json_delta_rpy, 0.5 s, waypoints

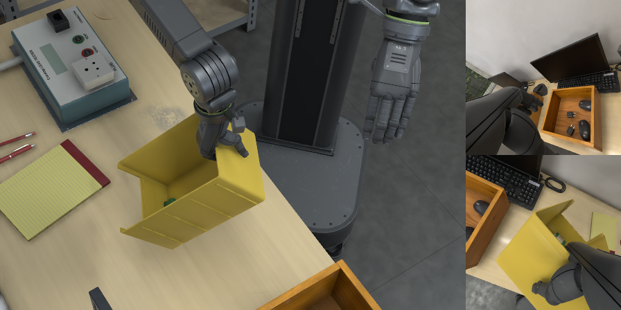R 565 -74 305, -26 64 -73, 37 -63 -68, 0, tips 14 34 104, 18 43 105, 3 42 104, -10 40 102, -23 39 91. L 579 118 510, 0 0 -100, -100 0 0, 81, tips 13 10 103, 18 -89 104, 3 -89 105, -11 -90 102, -24 -88 86. Camera 1283 31 1358, -56 -9 -82, -22 98 4

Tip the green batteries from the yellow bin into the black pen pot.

{"right": {"position": {"x": 1.5, "y": -14.7, "z": 34.1}, "rotation": {"roll": 5.9, "pitch": 2.0, "yaw": -4.4}, "thumb": {"thumb_x": 2.6, "thumb_y": 34.0, "thumb_z": -21.5}, "index": {"index_x": -3.0, "index_y": -21.1, "index_z": -12.0}, "middle": {"middle_x": 1.4, "middle_y": -6.5, "middle_z": -4.6}, "ring": {"ring_x": 0.8, "ring_y": -3.9, "ring_z": -2.2}, "little": {"little_x": 0.2, "little_y": 0.5, "little_z": -0.1}}, "left": {"position": {"x": -0.4, "y": -0.1, "z": 0.2}, "rotation": {"roll": 0.0, "pitch": -0.1, "yaw": 0.0}}}
